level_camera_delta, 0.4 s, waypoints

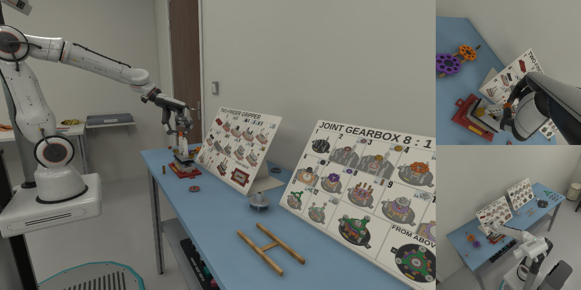R -167 232 1012, 19 93 -30, 92 -6 39, 0, tips 25 52 154, 26 83 156, 9 64 89, -15 61 79, -31 59 72. Base. Camera 387, 0 26 96, 100 1 0

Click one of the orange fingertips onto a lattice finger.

R500510499500500500501t503518491i504481489m500499500r500500500l501500500 B500500500
